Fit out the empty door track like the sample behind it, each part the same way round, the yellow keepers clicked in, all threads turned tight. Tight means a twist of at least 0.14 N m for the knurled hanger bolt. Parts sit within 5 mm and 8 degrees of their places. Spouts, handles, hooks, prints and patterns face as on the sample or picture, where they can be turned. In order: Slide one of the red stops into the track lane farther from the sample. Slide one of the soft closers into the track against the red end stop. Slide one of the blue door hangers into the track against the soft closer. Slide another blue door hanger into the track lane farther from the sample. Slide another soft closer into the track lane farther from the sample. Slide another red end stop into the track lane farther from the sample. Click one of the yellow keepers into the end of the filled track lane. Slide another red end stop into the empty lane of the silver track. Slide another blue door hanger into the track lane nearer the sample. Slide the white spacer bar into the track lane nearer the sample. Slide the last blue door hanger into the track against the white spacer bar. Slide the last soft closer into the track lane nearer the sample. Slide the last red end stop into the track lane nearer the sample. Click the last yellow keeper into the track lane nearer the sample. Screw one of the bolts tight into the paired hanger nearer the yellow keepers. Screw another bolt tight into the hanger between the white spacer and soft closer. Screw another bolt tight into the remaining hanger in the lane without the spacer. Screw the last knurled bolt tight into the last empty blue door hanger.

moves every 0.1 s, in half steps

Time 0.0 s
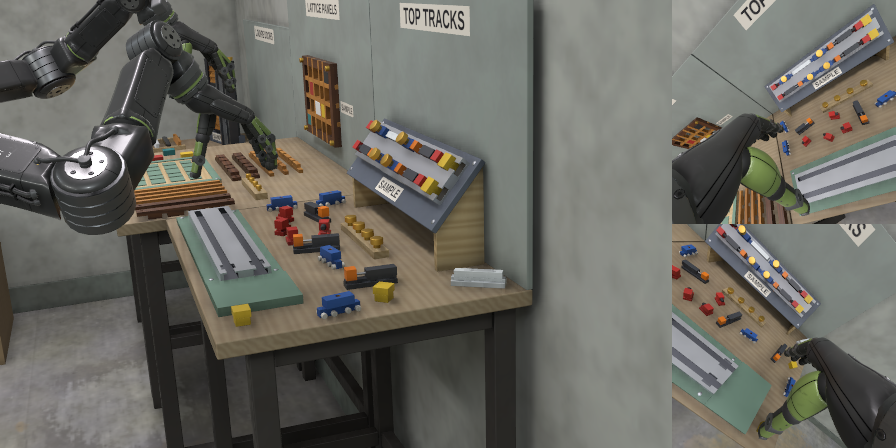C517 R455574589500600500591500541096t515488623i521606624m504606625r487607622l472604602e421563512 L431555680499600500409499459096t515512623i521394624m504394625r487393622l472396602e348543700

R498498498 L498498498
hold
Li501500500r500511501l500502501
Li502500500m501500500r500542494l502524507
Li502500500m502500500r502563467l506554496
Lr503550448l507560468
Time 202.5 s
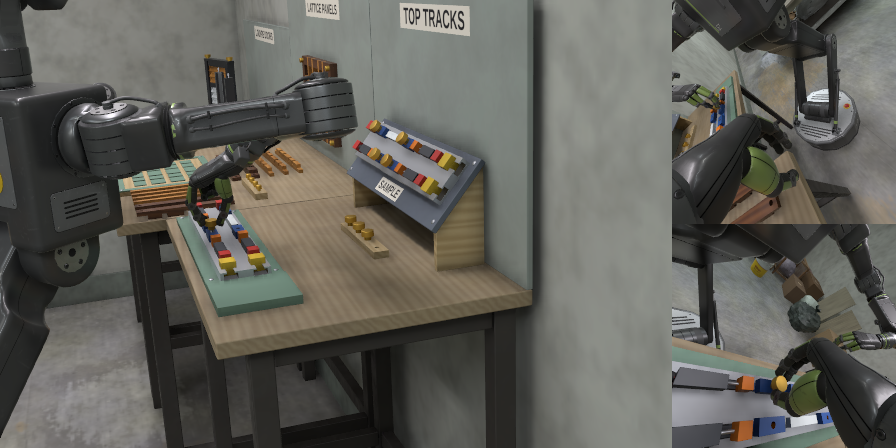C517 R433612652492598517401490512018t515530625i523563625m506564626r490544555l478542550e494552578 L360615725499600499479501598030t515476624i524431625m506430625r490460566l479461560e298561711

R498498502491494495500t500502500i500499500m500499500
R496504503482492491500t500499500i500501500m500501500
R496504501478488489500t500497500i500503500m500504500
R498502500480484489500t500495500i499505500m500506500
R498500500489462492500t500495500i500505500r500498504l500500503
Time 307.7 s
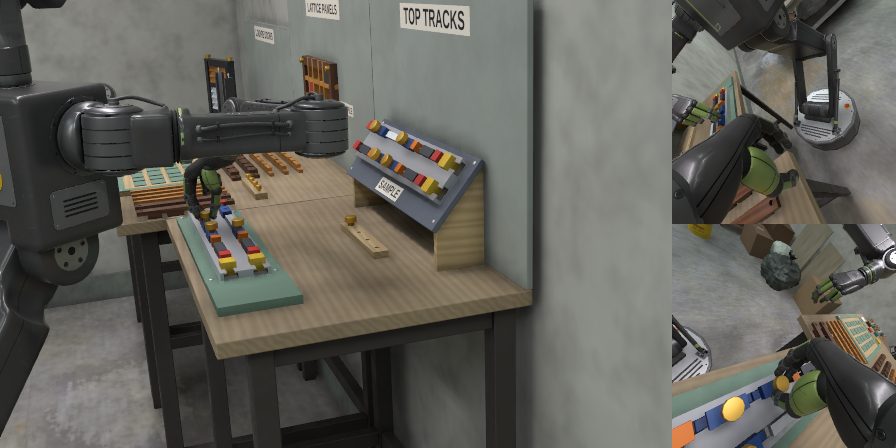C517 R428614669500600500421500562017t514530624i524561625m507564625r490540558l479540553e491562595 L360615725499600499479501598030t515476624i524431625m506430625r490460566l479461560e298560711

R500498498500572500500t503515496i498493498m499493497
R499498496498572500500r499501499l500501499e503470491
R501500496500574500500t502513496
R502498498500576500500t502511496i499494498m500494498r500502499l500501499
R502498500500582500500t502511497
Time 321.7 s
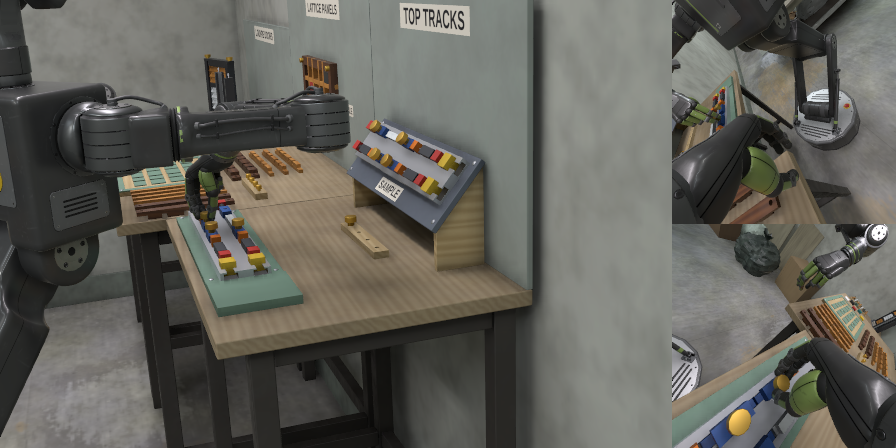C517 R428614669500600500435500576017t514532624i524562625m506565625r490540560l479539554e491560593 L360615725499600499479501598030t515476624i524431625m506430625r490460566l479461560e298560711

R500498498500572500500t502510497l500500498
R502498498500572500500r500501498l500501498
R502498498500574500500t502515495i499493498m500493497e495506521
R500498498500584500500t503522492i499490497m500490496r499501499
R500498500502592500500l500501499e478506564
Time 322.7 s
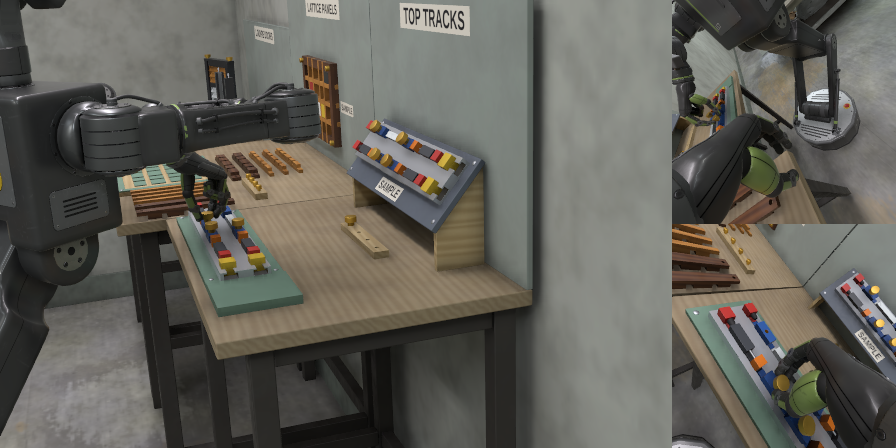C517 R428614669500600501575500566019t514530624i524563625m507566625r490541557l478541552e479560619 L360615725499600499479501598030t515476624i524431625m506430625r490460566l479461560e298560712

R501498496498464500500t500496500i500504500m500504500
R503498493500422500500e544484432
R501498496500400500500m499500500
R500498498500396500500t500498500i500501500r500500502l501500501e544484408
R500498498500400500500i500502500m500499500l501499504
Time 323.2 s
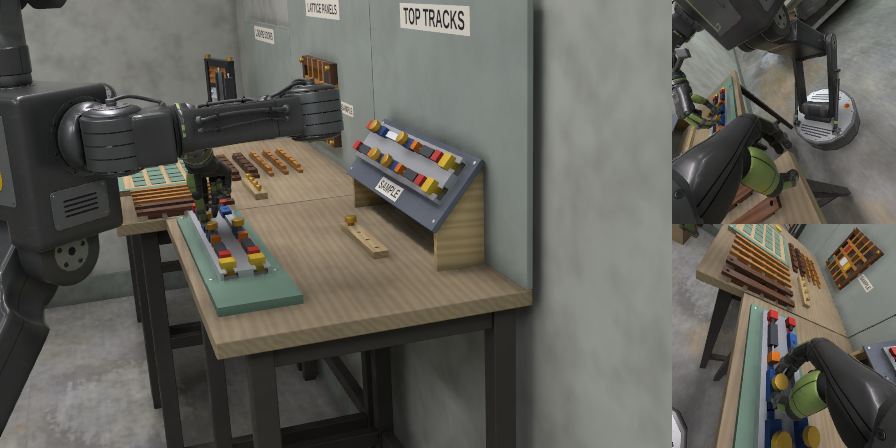C517 R428614669501600499506501600026t514526624i524567625m506568625r490541558l478540553e488557602 L361615725499600499479501598030t515476624i524431625m506430625r490460566l479461560e298560712

R498498498500410502500t501498500m500501500r500499506l501499503
R500498498500418502500i499502500
R502496498502424502500r500499503l500500502
R502496500500430502500r500500502
R500496500500430502500r500500502l500500502
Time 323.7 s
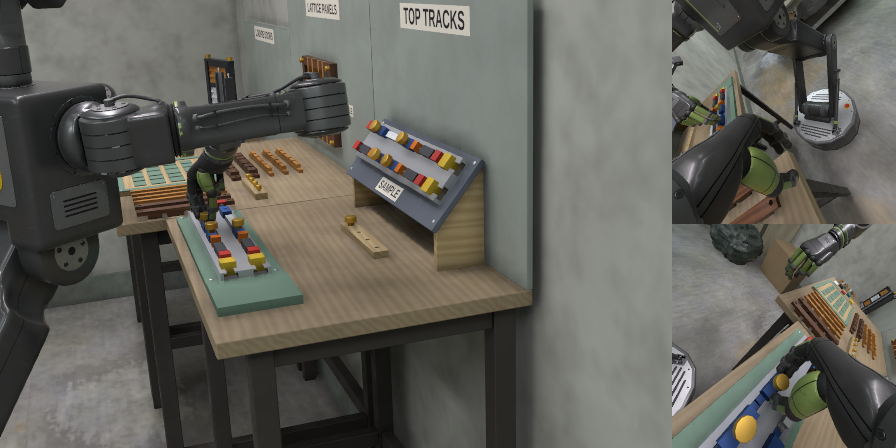C517 R428614669501600499437501578029t515525624i523569625m506569625r490540564l478539557e491553593 L360615725499600499479501598030t515476624i524431625m506430625r490460566l479461560e298560712

R498496500502430502500e496530515
R500498498502424502500r500500502l500500502e492562526 Le504506501
R501500496500410500500e483574543
R499500496500402500500t500504500i500497500m500496500
R498496498500410502500
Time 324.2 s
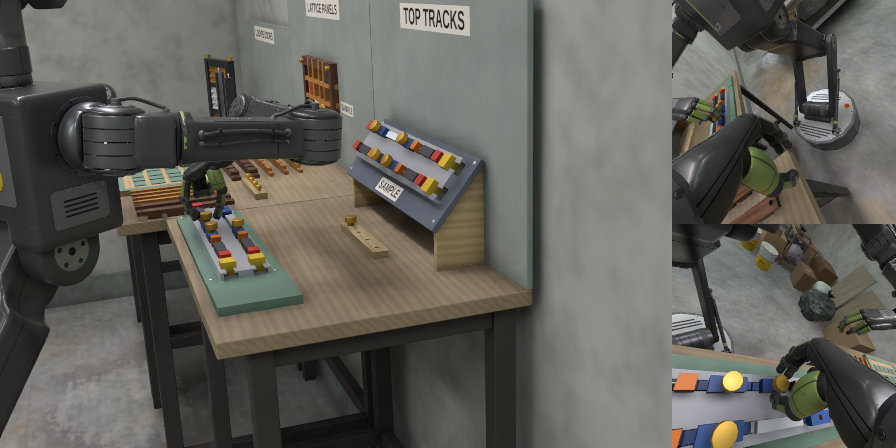C517 R428614669500600500400500508026t515527624i523568625m506567625r490540566l478539559e488566602 L360615725499600499479501598030t515476624i524431625m506430625r490460566l479461560e298561711

R498496498500432500500i500497500m500496500
R500498498500466500500t500503500i500496500m500497500
Rt500498500
Rt500508498i500498499m500497498r500501499l501500500
Rt502521493i499493497m500491496r500500497l501500498
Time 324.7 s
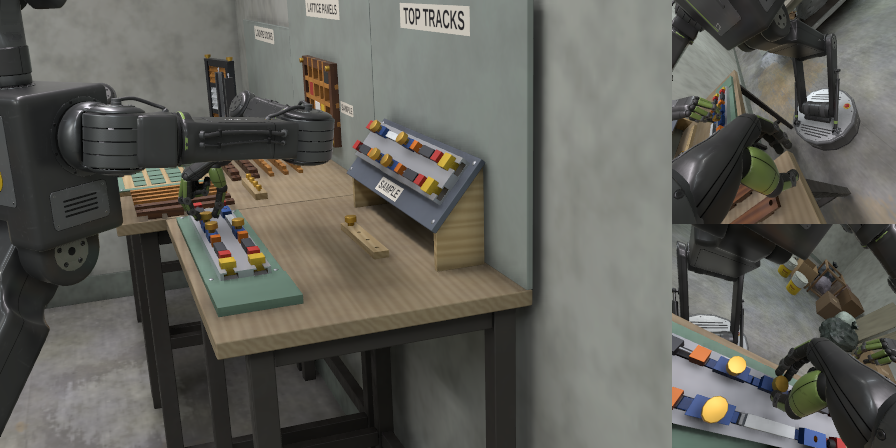C517 R428614669499600500401499485019t516530624i523563624m506564624r490540566l479539559e484568609 L360615725499600499479501598030t515476624i524431625m506430625r490460566l479461560e298561711

R502500498502512498500t502523492i499492497m500490496
R500498498502542498500i499491498m500489496r500500497l501500497e519492465
R499498496500570500500r500500497
R501500496500590500500t501520493i498491497m499488495r500500497l501500498
R502500498500596500500r500500497l500500498e525464441
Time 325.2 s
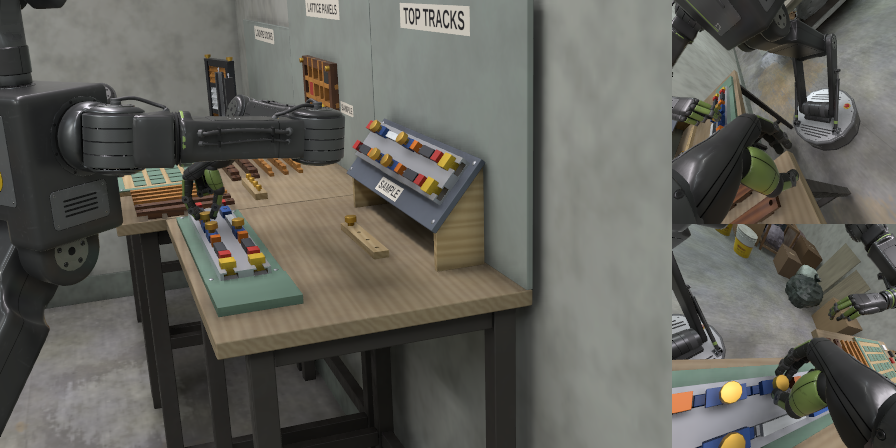C517 R428614669501600500409501542017t515531623i523562624m506563624r490540561l479539555e489566599 L360615725499600499479501598030t515476624i524431625m506430625r490460566l479461560e298561711

R502498498502586502500t502522492i498490497m499487495r500500497l500500498
R500498498502574500500t503526489i499489496m500486494l500500498
R500498498500570500500t502524491i499489497m500487495r500501497l500501498e504472487
R502500498498572500500t502520493i499491497m500489496
R502500498498574500500l500501499
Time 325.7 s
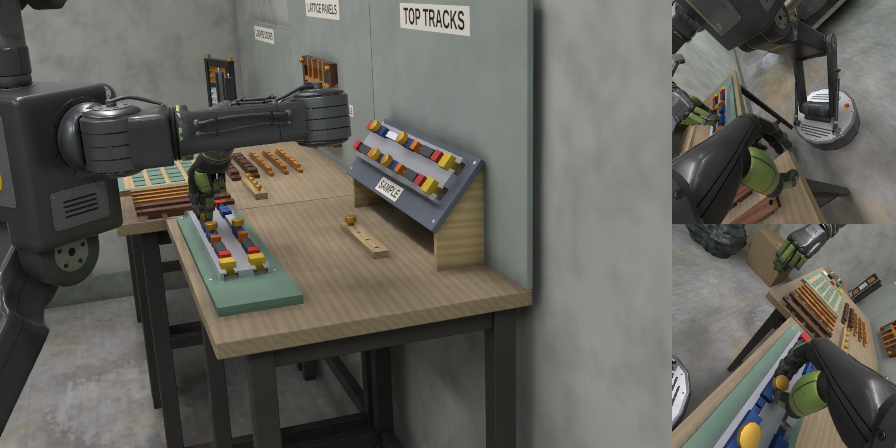C517 R428614669500600500458501591016t515531623i524562624m506563625r491541557l479540552e491557592 L360615725499600499479501598030t515476624i524431625m506430625r490460566l479461560e298561712

R499500496500578500500t502521492r499501499l500501499
R502500498500588500500t502523492i498491497m500488495
R502500498500596500500t503524490i498490496m500487494r499501499l500501499e477510569 Le502498500
R500500500500604500500t503524491i498490497r500502499
R500500500500606498500t502518494i499492498m499490496r500501500
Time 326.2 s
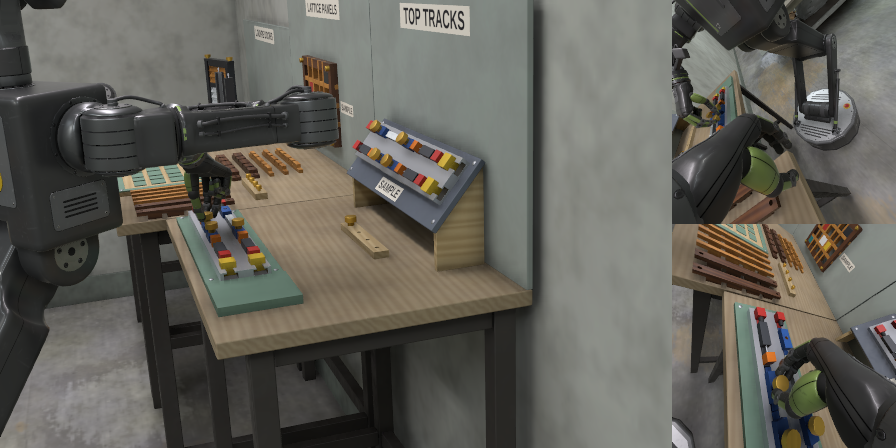C517 R428614669500600500535500594016t515531623i523562624m506563625r490542556l478542551e486560606 L360615725499600499479501598030t515476624i524431625m506430625r490460566l479461560e298560712

R500498498500594498500t500506498i500498499m500497499e450504589
R502498498500572498500t500499500i500501500m500501500r500499501l500499501e458494566
R502500498500514498500t500497500i500503500m500503500r500499500
R501500496500454500500t500497500i500504500m500504500
R503498495498416500500e547484426
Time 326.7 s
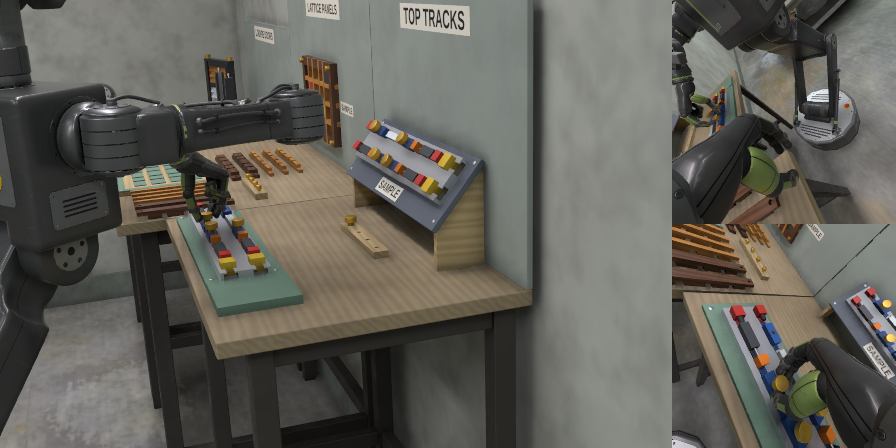C517 R428614669500600500557500582024t515527624i524566624m506567625r490541557l478541552e481560615 L360615725499600499479501598030t515476624i524431625m506430625r490460566l479461560e298560712

R501498496498398500500i500501500
R499498496500396502500t500498500i500501500m500501500r500498502l501499502e542486410
R497498496500402502500i500502501m500501500r500499506l501499505
R498498498502410502500t500498501
R500496500502420502500
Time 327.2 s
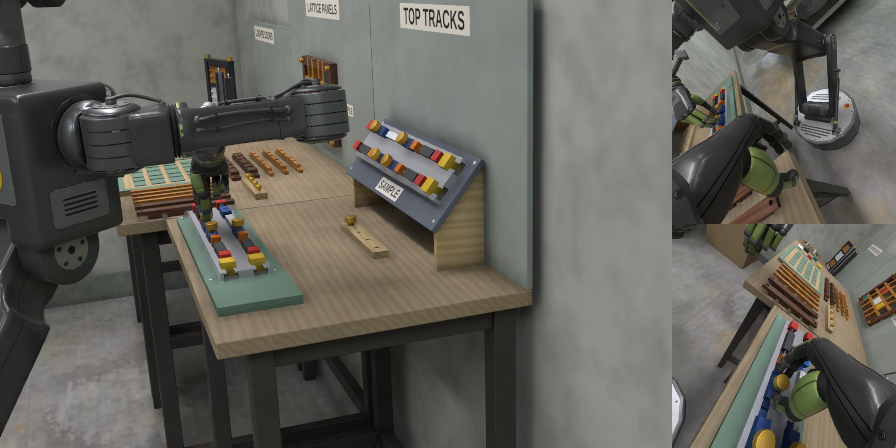C517 R428615669501600499470501595029t515525624i524569625m506569625r490540562l479540556e491556595 L360615725499600499479501598030t515476624i524431625m506430625r490460566l479461560e298560712

R502496500500426502500r500500502l500500502
R502496500500430502500r500500502
R500496500502430502500i500501500r500500502l500500502
R500498498502430502500t500502500i500499500m500499500r500500503l501500502e497532517
R500498498500422500500t500506500i500495500m500496500e489564532
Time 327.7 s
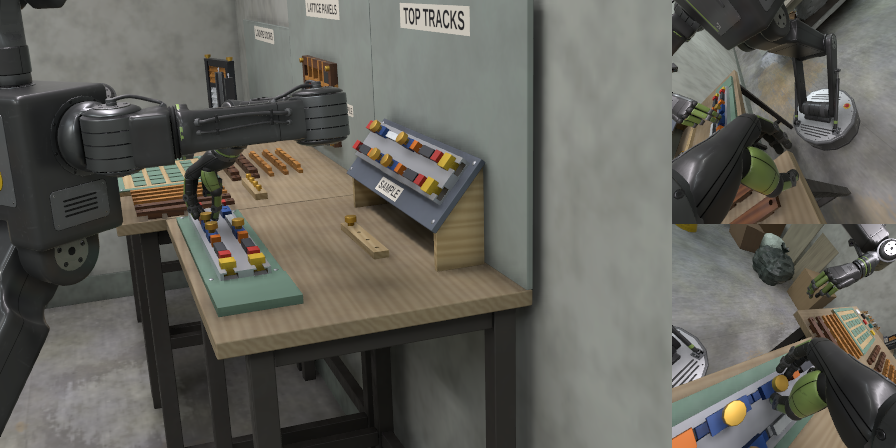C517 R428614669501600500417501555028t515526625i524568625m506568625r490540565l479539559e491557594 L360615725499600499479501598030t515476624i524431625m506430625r490460566l479461560e298560711

R499498496500406500500
R500498498500404502500i500496500m500496500
R500498498502414502500t501509498i499496499m500496499r500500499
R498498498502456500500t502521493i498491497m500491497r500500497l500500498
R499498496500520498500t503531487i498485495m499487494
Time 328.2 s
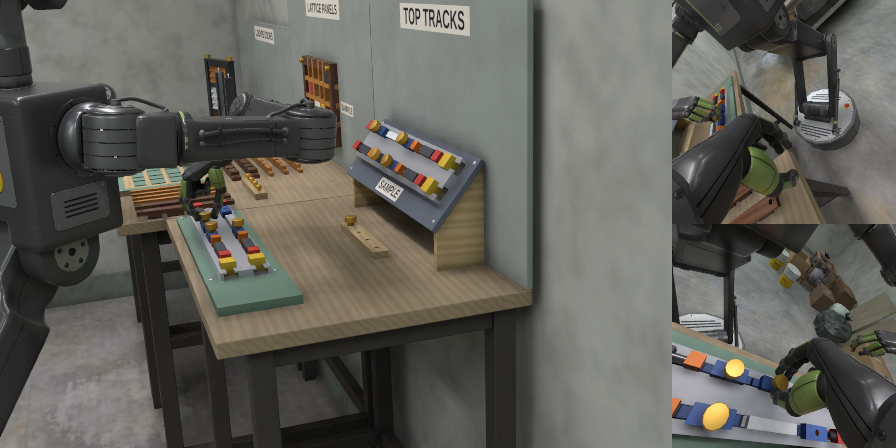C517 R428614669500600500400500494018t516531624i523564625m506564625r490540565l479539559e485567607 L360615725499600499479501598030t515476624i524431625m506430625r490460566l479461560e298561711

R501498496500568498500t502527489i498487495m499489495r500500497l501500497
R501498496500590500500t502525490i498486495m499488495r500500497e525480441
R499498496502592500500t502521492i498488496m500490496r500500497l501500498
R500498498502584500500t501519493i499489497m501491496r500500497l500500498
R500498498500576502500t501517494i499491497m501492497r500500497l500500498
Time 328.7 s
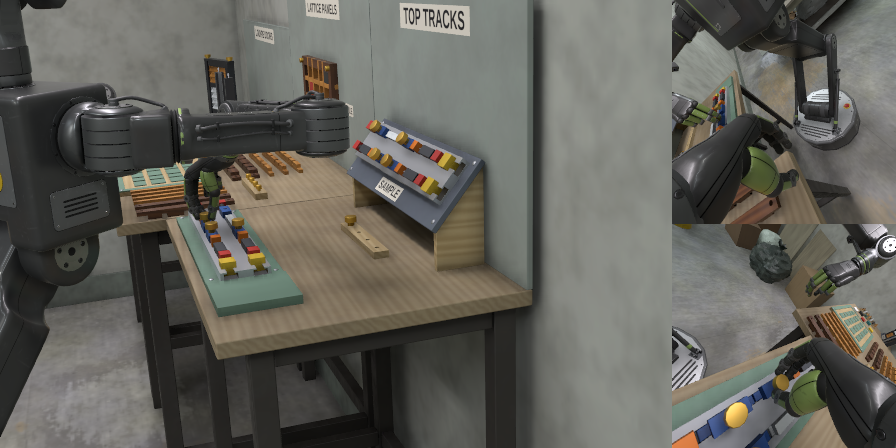C517 R428614669501600500427501569017t515532624i524563625m506564625r490540560l479540555e491562594 L360615725499600499479501598030t515476624i524431625m506430625r490460566l479461560e298560711

R500498498500572500500t501515495i499492498m500493498l500500498e506470487
R500498498500572500500t501514496i498493498m499494498r500501497l500501498
R500498498500574500500t502513496i498494498l500501498
R502500498500580500500t502512497m500494498
R502498500500590500500i499494499m500495498r499501499l500501499
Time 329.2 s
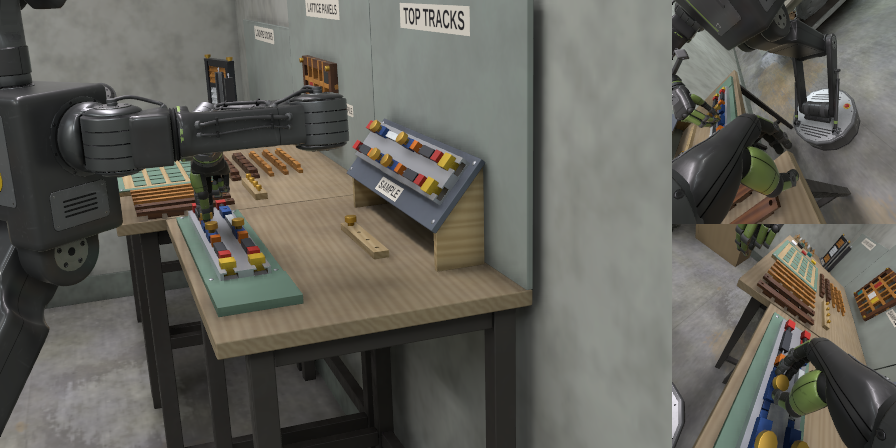C517 R428614669500600499491501600018t514531624i523563625m506564625r490541557l479541552e491559595 L360615725499600499479501598030t515476624i524431625m506430625r490460566l479461560e298560711

R502498500500598500500t502514496i499493498m500494498l500501499e471512573
R500500498500606500500r500502499
R500500498500606500500t501509498i499496499m500496499r500501500e447510600
R500498498500592498500t500502500i500499500m500499500r500499500e449500587
R502498498500562498500t500498500i500502500m500502500l500500501
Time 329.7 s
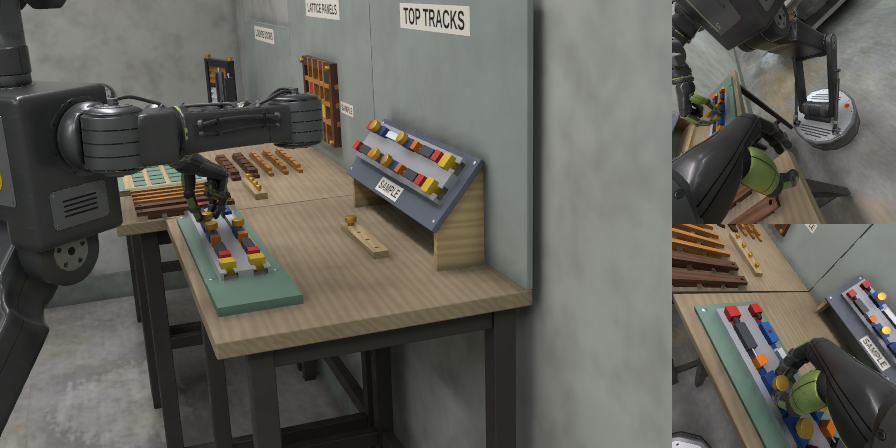C517 R428614669500600500572500569019t514530625i524564625m506564625r490541556l478542551e480562617 L360615725499600499479501598030t515476624i524431625m506430625r490460566l479461560e298560712

R502500498500500498500t501497500i500504500m500504500
R501500496500444500500t501495500i500506500m500505500r500500501l500499501e529484455
R503498495498410500500t501495500i500504500m500503500r500498503l500500501
R501498496500398500500t500497500r500499506l501498503
R499498496500398500500r500500504l501498504e541486412
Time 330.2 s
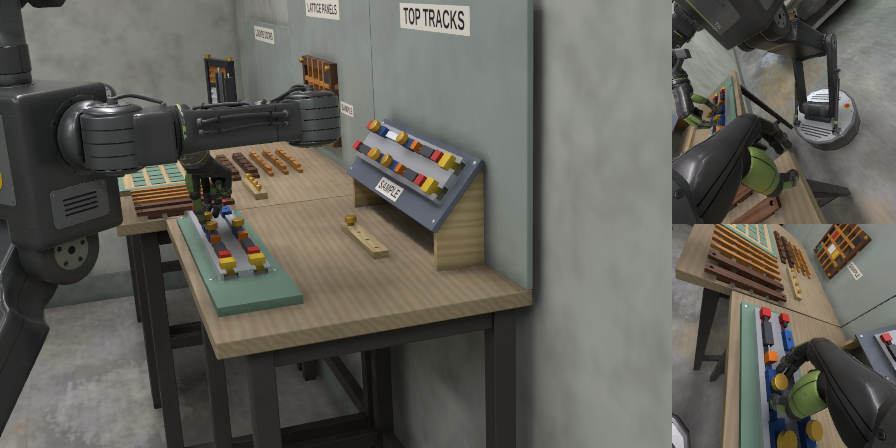C517 R428615669501600499517501598030t515524625i524569625m506569625r490539561l478540554e487560604 L361615725499600499479501598030t515476624i524431625m506430625r490460566l479461560e298560712

R498498498500402502500r500500503l500499503
R498496500500412502500r500500502l500500502
R500496498502420502500r500500502l500500502
R502496498502426502500r500500502
R502498500500430502500r500500502l501500502
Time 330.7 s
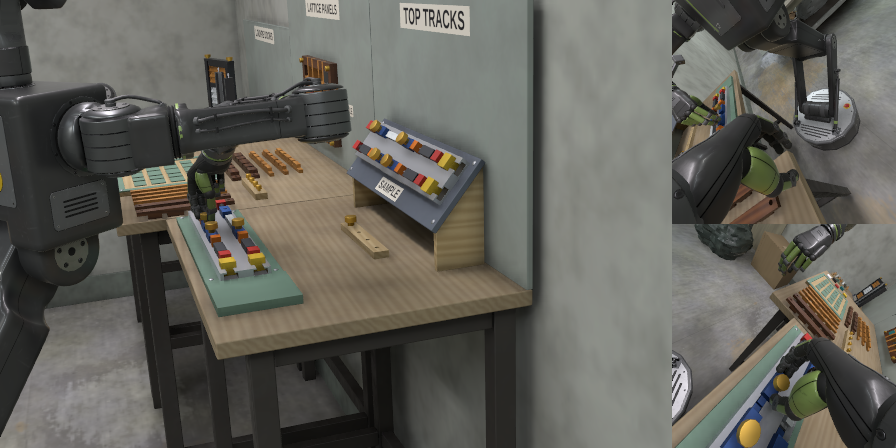C517 R428615669501600499443501582030t515524625i524569625m506569625r490540564l478539558e491556592 L360615725499600499479501598030t515476624i524431625m506430625r490460566l479461560e298560711

R500498500500428502500
R500496500502426502500t500506500i500496500m500496500r500501502l500500502
R500498498500416500500m500495500l500500501e488552536
R499498496500404500500t500506500i500496500
R497498496500406502500t500503499i500499500m500499500
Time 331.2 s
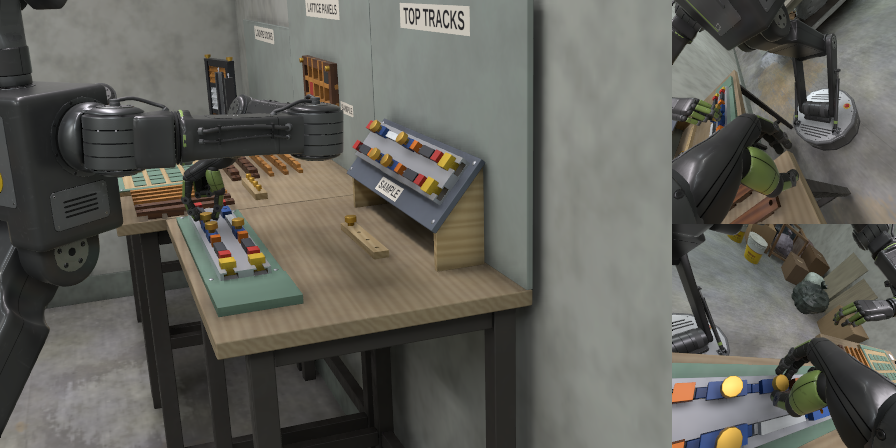C517 R428614669500600500403501525021t515529625i524565625m506565625r490540566l479539560e489564601 L360615725499600499479501598030t515476624i524431625m506430625r490460566l479461560e298561711

R498498498500420502500t501514496i499494499m500494498r500500498l500500499
R500498498502474500500t503526490i498488496m500488495r500500497l500500497
R499498496502538498500t503531486i498485494m500485493r500500497l501500497
R501498496500576498500t502528488i498486495m500487494r500500497e526484445
R501498496500592500500m499486494r500500497l501501498
